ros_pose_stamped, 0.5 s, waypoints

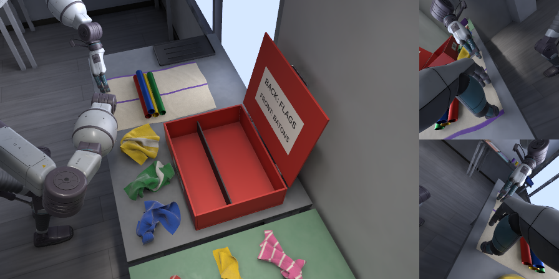R 510 -61 29, 7 2 -100, 0 100 2, 34, tips 21 21 153, 21 96 155, 9 55 93. L 518 188 28, 7 -1 -100, 1 100 -1, 70, tips 22 -11 153, 30 -102 154, 6 -101 154. Base. Camera 584 -1239 1254, 20 59 -78, 95 -32 0
right_pose: {position: {x: 0.5101, y: -0.0609, z: 0.0289}, orientation: {x: 0.000, y: 0.999, z: 0.011, w: 0.036}}
right_gripper: {position: 0.0341}
right_thumb: {thumb_x: 0.0214, thumb_y: 0.0205, thumb_z: 0.1532}
right_index: {index_x: 0.0213, index_y: 0.0955, index_z: 0.1550}
right_middle: {middle_x: 0.0086, middle_y: 0.0546, middle_z: 0.0931}
left_pose: {position: {x: 0.5182, y: 0.1878, z: 0.0280}, orientation: {x: 0.004, y: 0.999, z: -0.006, w: 0.034}}
left_gripper: {position: 0.0701}
left_thumb: {thumb_x: 0.0217, thumb_y: -0.0109, thumb_z: 0.1534}
left_index: {index_x: 0.0296, index_y: -0.1016, index_z: 0.1544}
left_middle: {middle_x: 0.0060, middle_y: -0.1012, middle_z: 0.1545}
base: {forward: 0.0000, left: 0.0000, turn_left: 0.000}

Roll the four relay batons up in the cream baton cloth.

right_pose: {position: {x: 0.5103, y: -0.0613, z: 0.0263}, orientation: {x: 0.000, y: 1.000, z: 0.013, w: 0.011}}
right_gripper: {position: 0.0344}
right_thumb: {thumb_x: 0.0215, thumb_y: 0.0202, thumb_z: 0.1532}
right_index: {index_x: 0.0212, index_y: 0.0954, index_z: 0.1550}
right_middle: {middle_x: 0.0086, middle_y: 0.0548, middle_z: 0.0931}
left_pose: {position: {x: 0.5193, y: 0.1869, z: 0.0251}, orientation: {x: 0.004, y: 1.000, z: -0.005, w: 0.007}}
left_gripper: {position: 0.0672}
left_thumb: {thumb_x: 0.0217, thumb_y: -0.0138, thumb_z: 0.1534}
left_index: {index_x: 0.0296, index_y: -0.1019, index_z: 0.1543}
left_middle: {middle_x: 0.0058, middle_y: -0.1025, middle_z: 0.1543}
base: {forward: -0.0001, left: 0.0001, turn_left: 0.000}
